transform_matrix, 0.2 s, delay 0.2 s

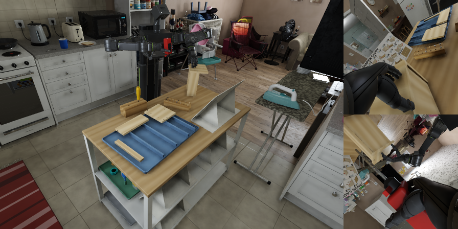R 547 -148 1219, 89 45 7, -45 89 -1, 32, tips 13 -3 105, 21 44 100, 4 38 100, -12 40 99, -24 48 90. L 488 95 1047, 2 0 -100, -97 23 -2, 66, tips 13 -2 105, 17 -81 105, 4 -80 106, -11 -81 102, -24 -82 89. Base. Camera 1744 -945 1646, -67 47 -57, 53 84 7
right matrix: 0.065 -0.450 0.891 0.547 0.020 0.893 0.450 -0.148 -0.998 -0.011 0.067 1.219; gripper: 0.032; thumb: 0.013 -0.003 0.105; index: 0.021 0.044 0.100; middle: 0.004 0.038 0.100; ring: -0.012 0.040 0.099; little: -0.024 0.048 0.090
left matrix: -0.233 -0.972 0.017 0.488 -0.972 0.233 0.001 0.095 -0.005 -0.016 -1.000 1.047; gripper: 0.066; thumb: 0.013 -0.002 0.105; index: 0.017 -0.081 0.105; middle: 0.004 -0.080 0.106; ring: -0.011 -0.081 0.102; little: -0.024 -0.082 0.089
base: 0.000 0.000 0.000

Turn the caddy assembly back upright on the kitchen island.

right matrix: -0.008 -0.250 0.968 0.512 -0.014 0.968 0.250 -0.239 -1.000 -0.012 -0.011 1.215; gripper: 0.017; thumb: 0.010 0.023 0.108; index: 0.016 0.032 0.093; middle: 0.005 0.031 0.095; ring: -0.009 0.032 0.093; little: -0.020 0.042 0.087
left matrix: 0.027 -1.000 -0.002 0.490 -1.000 -0.027 -0.001 0.091 0.000 0.002 -1.000 1.037; gripper: 0.068; thumb: 0.013 0.001 0.105; index: 0.018 -0.080 0.105; middle: 0.002 -0.079 0.107; ring: -0.011 -0.082 0.102; little: -0.024 -0.081 0.089
